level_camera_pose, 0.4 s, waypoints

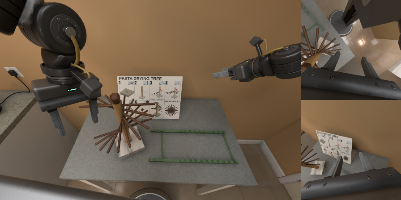R 306 318 444, -40 64 65, 85 0 53, 51. L -180 270 162, -10 95 -29, -74 -27 -62, 65. Base. Head 8 48. Camera 745, 0 74 67, 100 0 0
R577579361460564565585500553051 L455568291490595471426473438065 B500500500 E500500

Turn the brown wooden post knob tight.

done
